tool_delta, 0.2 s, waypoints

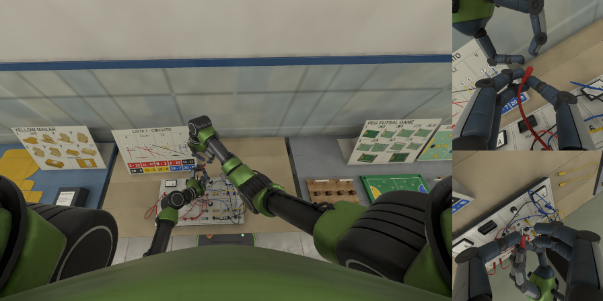R -96 803 365, 31 89 -32, 87 -40 -27, 18, tips 0 -18 129, 12 17 130, -12 17 130. L -120 811 322, 12 39 91, 82 48 -31, 0, tips 0 7 143, 12 -13 146, -12 -3 143. Base. Head 0 62. Camera 1024, 0 88 47, 100 0 0

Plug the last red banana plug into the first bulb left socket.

R522535500505521484496t500503499i500498500m500499500 L464489466500479490500t500492497i500513494m500501499 B500500500
